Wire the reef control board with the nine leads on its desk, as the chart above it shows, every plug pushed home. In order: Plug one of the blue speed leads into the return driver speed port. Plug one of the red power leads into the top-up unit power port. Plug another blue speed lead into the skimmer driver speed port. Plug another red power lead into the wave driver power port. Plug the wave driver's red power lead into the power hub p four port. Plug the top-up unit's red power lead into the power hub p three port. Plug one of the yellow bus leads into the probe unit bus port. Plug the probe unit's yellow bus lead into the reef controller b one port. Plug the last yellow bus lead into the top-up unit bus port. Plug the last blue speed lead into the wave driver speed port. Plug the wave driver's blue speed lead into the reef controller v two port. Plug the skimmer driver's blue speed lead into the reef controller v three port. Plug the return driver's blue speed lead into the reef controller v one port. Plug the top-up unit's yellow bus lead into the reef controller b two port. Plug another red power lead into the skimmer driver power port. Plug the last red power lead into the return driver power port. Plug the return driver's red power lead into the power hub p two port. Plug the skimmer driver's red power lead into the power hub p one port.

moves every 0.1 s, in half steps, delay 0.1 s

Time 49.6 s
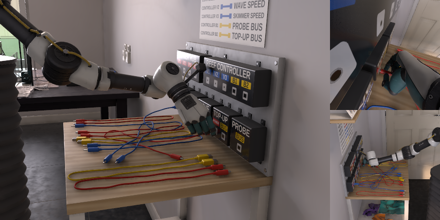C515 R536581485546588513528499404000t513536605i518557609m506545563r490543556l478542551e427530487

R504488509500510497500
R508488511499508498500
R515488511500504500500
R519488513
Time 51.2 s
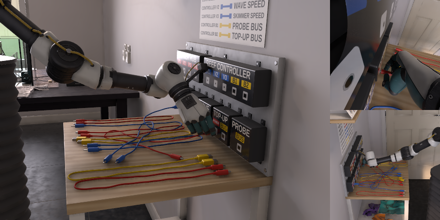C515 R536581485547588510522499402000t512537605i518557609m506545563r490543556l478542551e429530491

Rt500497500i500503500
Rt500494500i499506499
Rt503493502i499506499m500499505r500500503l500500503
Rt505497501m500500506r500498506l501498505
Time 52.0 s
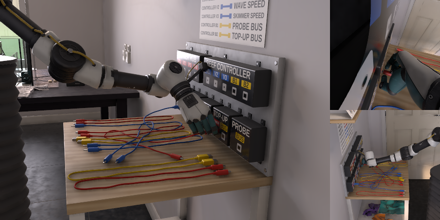C515 R538581486547588510522499403009t516530606i518564608m506544571r490540562l478540557e429529492

R483500490502488499500m500500502r500500502
R482500493502490499500
hold
Rl501499501
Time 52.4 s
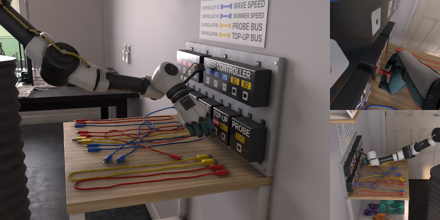C515 R535582485547587514529500404008t517530606i518564608m506543574r490540566l478540559e426530483

hold
hold
hold
hold
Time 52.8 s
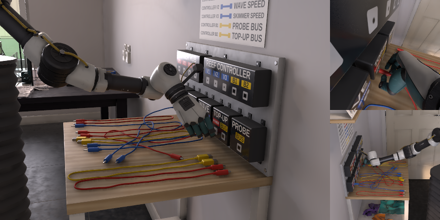C515 R535582485547587515530500405008t517530606i518564608m506543574r490540566l479539560e426530482

hold
R494494499
hold
hold
hold
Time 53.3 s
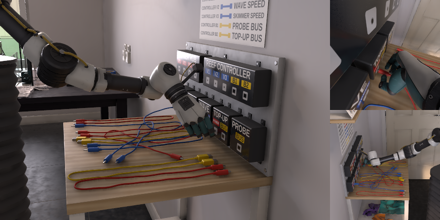C515 R535582485547587515530500405008t517530606i518564608m506543574r490540566l479539560e425530482

Rt500505500i501495500
hold
Rt500502500i500495500
Rt500497500i500495500
Ri501494500
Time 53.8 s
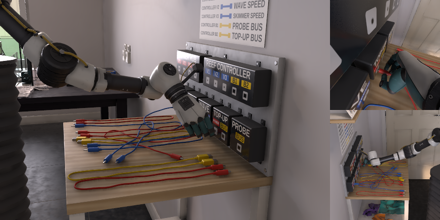C515 R535582485547587515530500405003t517533607i518559608m506543574r490540566l479539560e425530482

Rt501505497i501495497m500500499l500500499
Rt502516492i503487490m500500497r500500498l500500498
Rt503524486i504481484r500500497l501500497
Rt503524485i505479483m500500497r500500497
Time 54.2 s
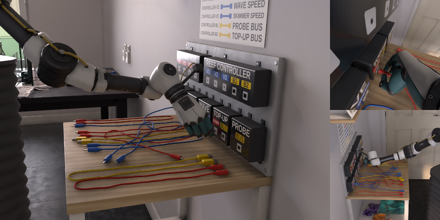C515 R535582485547587515530500405001t517533606i519555607m506543573r490540565l479539559e425530482

Rt503525484i505477482m500500497r500500497l501501497
Rm500500497r500500497
Rm500500497r500500497l500500498
Ri506476480m500500497r500500497l500500498
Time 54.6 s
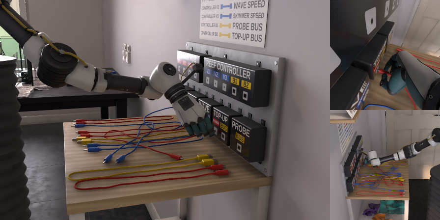C515 R534582485547587515530500405000t517535606i519556608m507544569r490540561l479540555e425530482

hold
R502492503t504524483m500500497r500501498l500501498
R506484508
R513480511
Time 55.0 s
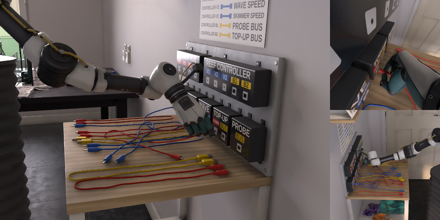C515 R534582485547587515530500405000t517535606i518556609m507544566r490540558l479540553e426530482

R518484511m500501498r499501499l500501499
R521486515
R522488516
R519490513r500501499l500501499
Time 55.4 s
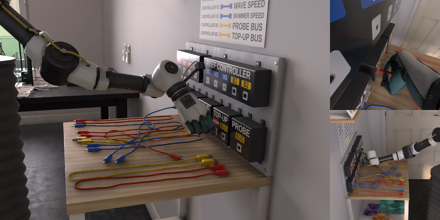C515 R536581485546587514529500404000t515535606i518557609m507544563r490541557l478541552e427530485

hold
R510490507
R504490505
R501492504
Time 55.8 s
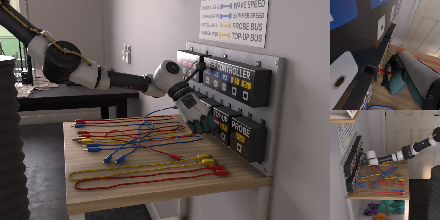C515 R537581485546587514529500404000t514536606i518557609m507545563r490542556l478542551e428530487

hold
hold
Rt504518489i504482487r500501500
Rt501506497i501494497
Rt500499500i500501500r500499500
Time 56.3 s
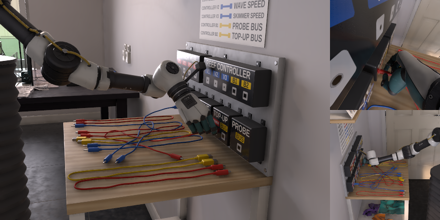C515 R537581485547587515529500404000t515536606i518557609m507545563r490542556l478542551e427530485

Rt500496501i500503500r500499500
R501494504t500494501i499506500m500500501
Rt502490500i499511498m500499505r500498503l500499501
Rt502495500i499508498m500499506r500499506l501498505
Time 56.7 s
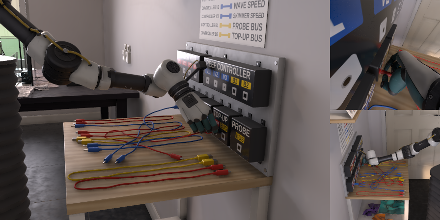C515 R537580486547587515530500405006t514532607i518560609m507545563r490542556l478542551e427530486

Rt502498500i500503499m500500506r500500505l500498504
R493490498t501501500m500500506r500500503l501499506
R483472490m500500505r500500502
R469454485499500498500r500500502l501499504
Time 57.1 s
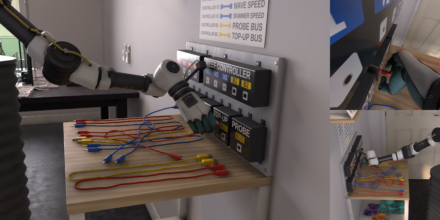C515 R537580486547587515530500405014t516527606i517567608m507544571r490540562l478540556e427530485

R447446489497496500500r500500502l500500502
R428452500495492504500r500500502l500500501
R415474523491484511500r500500502
R413500546485474516500
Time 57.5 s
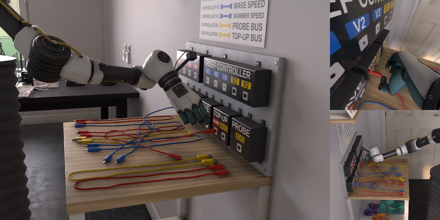C515 R528571484547587514532498405013t517527606i517567608m507544574r490540565l479539560e424523466

R410516560479466523500
R410516566478462524500
R406512568478454528500
R406508568479448533500
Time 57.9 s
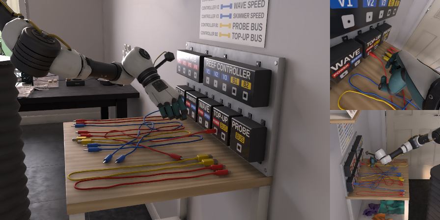C515 R512573493535593512548493413013t517527606i517567608m507544574r490540566l479539560e420520458

R418502565480442537500
R434496563481438541500
R457490556483436542500
R475486550489434543500
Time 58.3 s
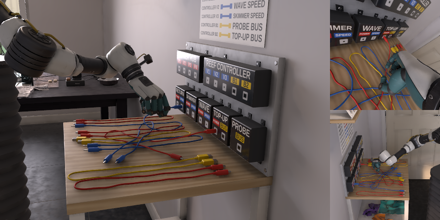C515 R493575507506600504581498441013t517527606i517567608m507544574r490540566l479539560e419519456

R489482543493434542500
R494480536496432542500
R497478530501432539500
R497478522504432536500
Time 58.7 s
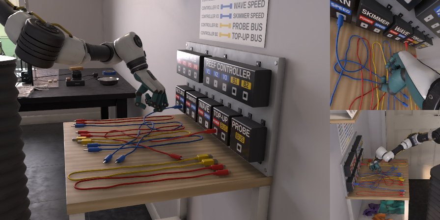C515 R488572515477597494596522483013t517527606i517567608m507544574r490540566l479539560e425514458

R491482514506432535500
R481488509508432534500
R470494502509430533500
R459502495509430533500
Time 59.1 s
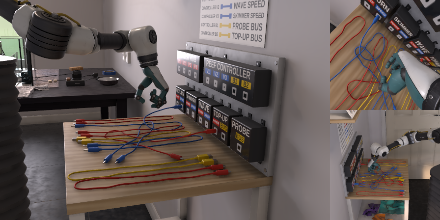C515 R487569518460590483587543523013t517527606i517567608m507544574r490540566l479539560e429509460

R449510488509430533500
R441514481511430532500
R440516475512428531500
R440514472512428531500
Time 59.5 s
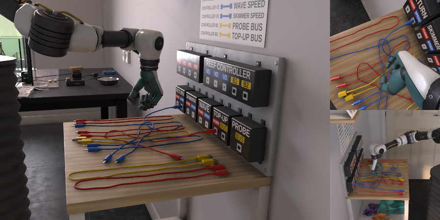C515 R478570516453582467554557562013t517527606i517567608m507544574r490540566l479539560e430508461

R442510471516428528500
R449504471518430524500
R455498469519430523500
R460496469524430522500
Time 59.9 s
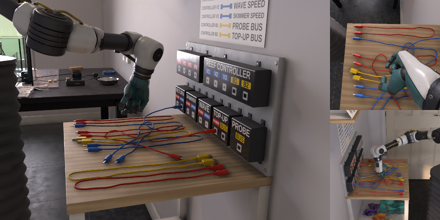C515 R465573509459577450499554584013t517527606i517567608m507544574r490540566l479539560e429507460

R465496469525428521500
R469498468527430520500
R467502465527430520500
R464504462527430520500
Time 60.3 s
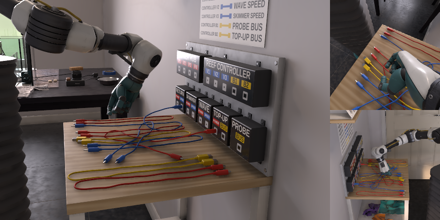C515 R459574502474581447451536579013t517527606i517567608m507544574r490540566l479539560e429506459

R462508461524436520500
R461510464521442522500
R461510467517450520500
R464508472514458519500
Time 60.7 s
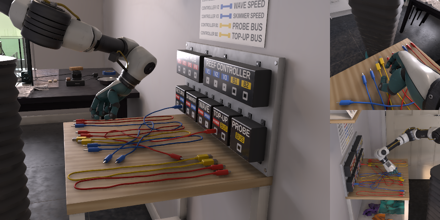C515 R452576495485587452416515553013t517527606i517567608m507544574r490540566l479539560e429503456

R473504477511470515500
R481502484508480511500
R490498493504488505500
R493498498
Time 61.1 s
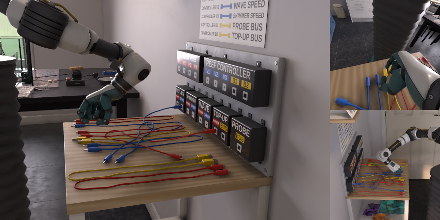C515 R447578490487589457405502533013t517527606i517567608m507544574r490540566l479539560e428502455

hold
hold
hold
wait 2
R500496503
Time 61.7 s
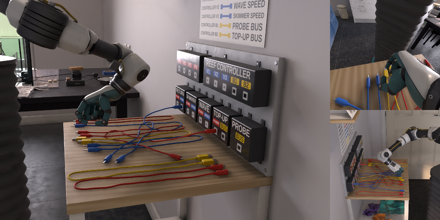C515 R446578490487589457405501530013t517527606i517567608m507544574r490540566l479539560e428503455

hold
hold
R498498501
hold
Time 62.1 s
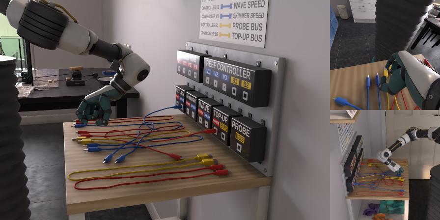C515 R447578490487589457405501530013t517527606i517567608m507544574r490540566l479539560e428503455

hold
B499499501
B497496504
B493491509
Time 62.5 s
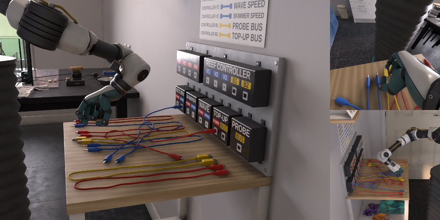C515 R447578490487589457405501530013t517527606i517567608m507544574r490540566l479539560e428504455

B488485515
B484480520
B481475525
B479472528
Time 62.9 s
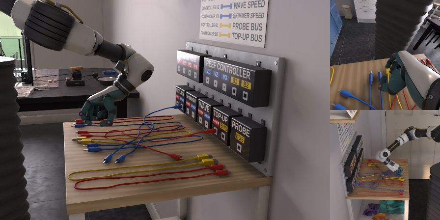C515 R451578487489589456403501525013t517527606i517567608m507544574r490540566l479539560e432504452

B477470530
B476469531
B477469531
B477469531
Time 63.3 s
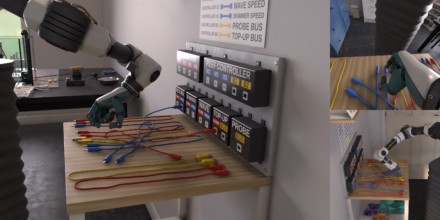C515 R459578483493589455401501517013t517527606i517567608m507544574r490540566l479539560e443504446

B479471528
B481475525
B484479521
B487484517
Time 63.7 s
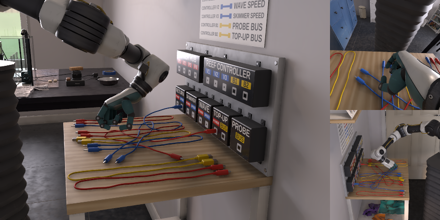C515 R466578479497589455400501509013t517527606i517567608m507544574r490540566l479539560e454503442

B491489511
hold
hold
hold
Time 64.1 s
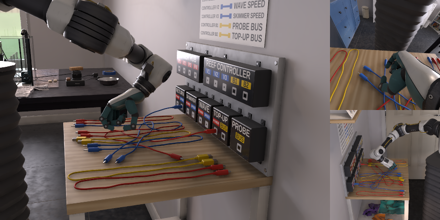C515 R469578478498589455400501506013t517527606i517567608m507544574r490540566l479539560e459503440

hold
hold
hold
hold
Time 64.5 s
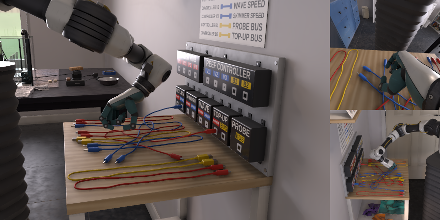C515 R468578479498589455400501506013t517527606i517567608m507544574r490540566l479539560e459503440

hold
hold
R504498495498508501500t501501500i500499500
R511500487498516501500t501504499i501496499m500500499r500500499l500500499
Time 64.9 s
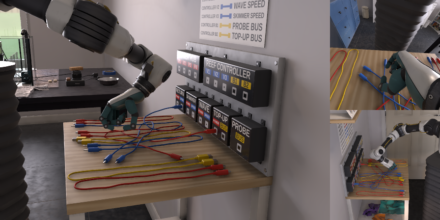C515 R468578479498589455400501506013t517527606i517567608m507544574r490540566l479539560e459504440

R519500479497522502500t501501500i500499500m500500501r499500500l500499500
R524500475496526501500r500500501
R526502474496530501500r500500501
R523504473497530500500
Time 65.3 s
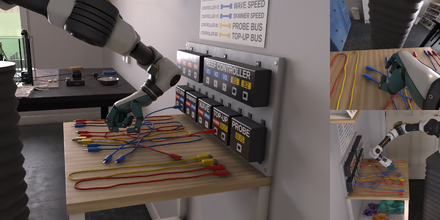C515 R472579474489588454403500523011t518529606i518566608m507544574r490540566l479538560e460500440

R515514479498524501500l500501500
R508520487498514501500
R499516496
hold
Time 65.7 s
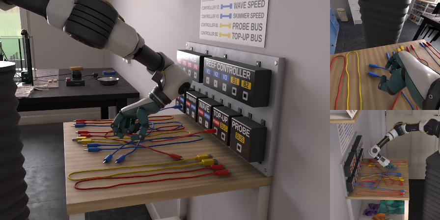C515 R475583471482587455407499537011t518528606i518566608m507544575r490540566l478539560e459501440

R498498501499500498500
R498496501
hold
R495500494502500503500
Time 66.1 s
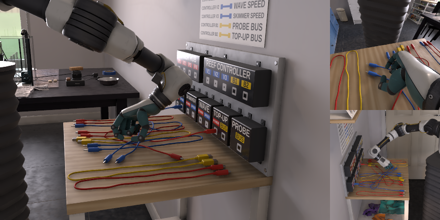C515 R475583471482587454407500537011t518528606i518566608m507544575r490540566l478539560e459503440

R493506480507500512500
R493512470508498521500
R492516466510498525500
R489522471508500521500
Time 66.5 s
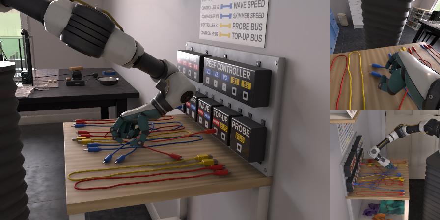C515 R475585467475587458407492536011t518528606i518566608m507544575r490540566l478539560e457506440

R488526477
R489526485
R494522492
R496514498
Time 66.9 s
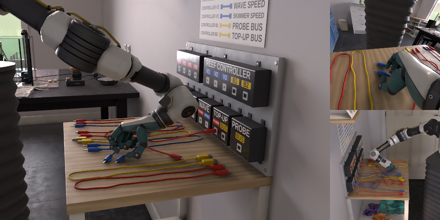C515 R473591462467586461409481536011t518528606i518566608m507544575r490540566l478539560e454514441

R497508500
R500502500500498500500
R504496499500494500500
R506498498498494494500t499499500
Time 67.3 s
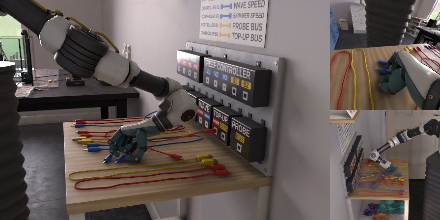C515 R473593462467586461408481535011t518529606i518566608m507544575r490540566l478539560e453517442

R506502498495494484500
R508504497492492476500
R509502499491492474500t499498501
R504500499493496480500t498498501
